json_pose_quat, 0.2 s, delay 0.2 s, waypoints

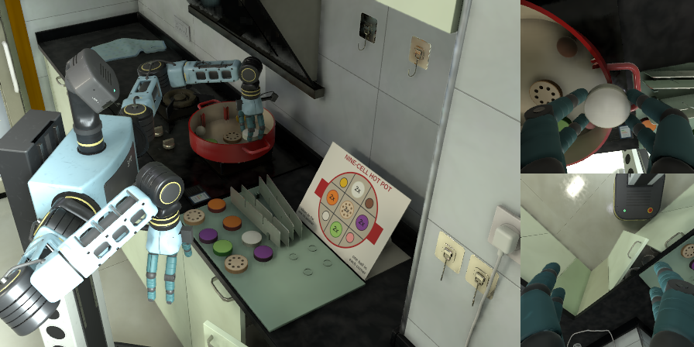R 328 -291 339, 0 0 -100, 0 100 0, 112, tips 19 -66 131, 19 66 131, -19 66 131, -19 -66 131. L 337 538 174, 0 0 -100, 51 -86 0, 46, tips 19 31 131, 19 -31 131, -19 -31 131, -19 31 131. Base. Camera 665 -1137 1213, -14 80 -58, 98 17 0
{"right": {"position": [0.328, -0.291, 0.339], "rotation": [0.000, 0.000, -1.000, -0.001], "gripper": 0.112, "thumb": [0.019, -0.066, 0.131], "index": [0.019, 0.066, 0.131], "middle": [-0.019, 0.066, 0.131], "ring": [-0.019, -0.066, 0.131]}, "left": {"position": [0.337, 0.538, 0.174], "rotation": [0.002, 0.965, 0.264, 0.001], "gripper": 0.046, "thumb": [0.019, 0.031, 0.131], "index": [0.019, -0.031, 0.131], "middle": [-0.019, -0.031, 0.131], "ring": [-0.019, 0.031, 0.131]}, "base": [0.000, 0.000, 0.000]}

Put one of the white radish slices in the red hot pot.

{"right": {"position": [0.328, -0.291, 0.338], "rotation": [0.001, 0.000, -1.000, 0.001]}, "left": {"position": [0.301, 0.650, 0.165], "rotation": [-0.002, 0.945, 0.326, 0.001], "gripper": 0.031, "thumb": [0.019, 0.029, 0.130], "index": [0.019, -0.028, 0.131], "middle": [-0.019, -0.028, 0.131], "ring": [-0.019, 0.029, 0.131]}}
